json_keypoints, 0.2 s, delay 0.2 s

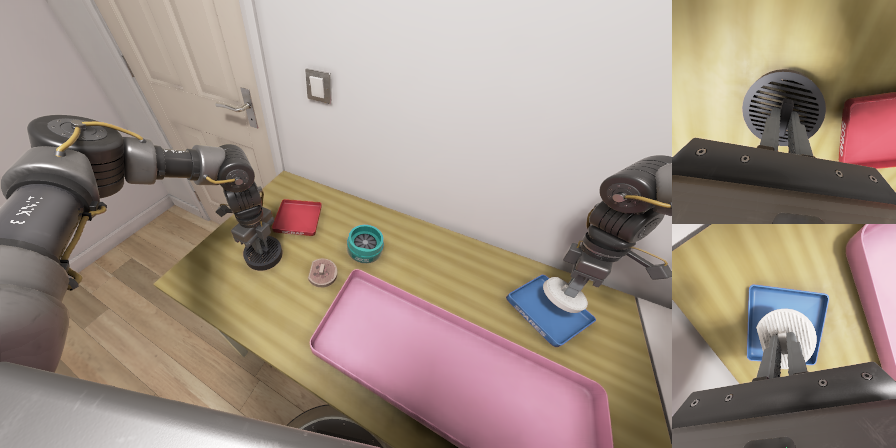R 516 -490 101, -19 -10 -98, -82 57 9, 10. L 546 316 40, 0 0 -100, 94 -33 0, 12. Base. Camera 128 14 657, 66 12 -74, 17 -98 0
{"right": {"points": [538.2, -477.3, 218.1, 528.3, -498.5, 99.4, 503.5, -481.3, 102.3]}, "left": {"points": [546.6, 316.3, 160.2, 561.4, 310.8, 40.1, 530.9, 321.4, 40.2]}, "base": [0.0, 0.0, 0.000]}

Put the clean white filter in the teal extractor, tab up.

{"right": {"points": [558.9, -397.1, 230.4, 554.9, -398.4, 109.7, 529.1, -402.8, 113.5]}, "left": {"points": [546.2, 316.4, 160.3, 555.6, 312.8, 40.3, 536.5, 319.5, 40.3]}}
